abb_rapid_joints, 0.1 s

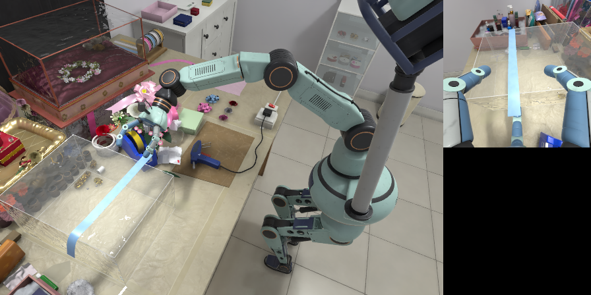R joints -19 43 58 63 61 26, 596 418 235, 3 86 -51, 80 -32 -50, 101, tips 0 -58 147, 51 30 147, -51 29 147. Torso joints 160. Camera 159 920 925, 22 -66 -72, -91 -39 9
MoveAbsJ [-18.7,43.1,58.3,62.6,61.1,25.6], vmax, fine, tool0;
g_MoveTo 101.3;
Set_thumb [0.0,-57.9,146.9];
Set_index [51.3,29.6,146.9];
Set_middle [-50.9,29.4,146.6];
Set_torso [159.9];

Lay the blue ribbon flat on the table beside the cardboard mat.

MoveAbsJ [-18.6,42.6,59.1,61.7,60.8,25.2], vmax, fine, tool0;
g_MoveTo 83.9;
Set_thumb [0.0,-52.0,146.6];
Set_index [41.7,23.8,146.9];
Set_middle [-40.7,23.6,146.5];
